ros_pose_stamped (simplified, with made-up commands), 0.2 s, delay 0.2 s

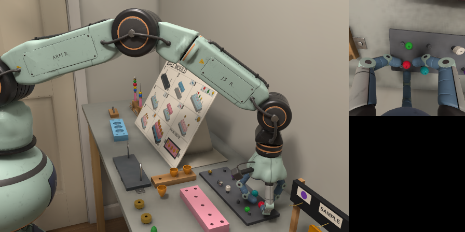R 539 -340 17, 0 0 -100, 40 92 0, 27, tips 0 -21 133, 19 10 133, -19 11 132. Base. Camera 82 -896 514, 34 87 -35, 93 -36 1
pose: {position: {x: 0.5388, y: -0.3397, z: 0.0167}, orientation: {x: 0.206, y: 0.979, z: 0.000, w: 0.001}}
gripper: {position: 0.0268}
thumb: {thumb_x: 0.0000, thumb_y: -0.0214, thumb_z: 0.1327}
index: {index_x: 0.0186, index_y: 0.0104, index_z: 0.1330}
middle: {middle_x: -0.0186, middle_y: 0.0108, middle_z: 0.1324}
base: {forward: 0.0000, left: 0.0000, turn_left: 0.000}

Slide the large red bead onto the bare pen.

pose: {position: {x: 0.5389, y: -0.3399, z: 0.0126}, orientation: {x: 0.205, y: 0.979, z: 0.000, w: 0.002}}
gripper: {position: 0.0125}
thumb: {thumb_x: 0.0000, thumb_y: -0.0139, thumb_z: 0.1328}
index: {index_x: 0.0106, index_y: 0.0057, index_z: 0.1322}
middle: {middle_x: -0.0123, middle_y: 0.0066, middle_z: 0.1325}
base: {forward: 0.0000, left: -0.0001, turn_left: 0.000}
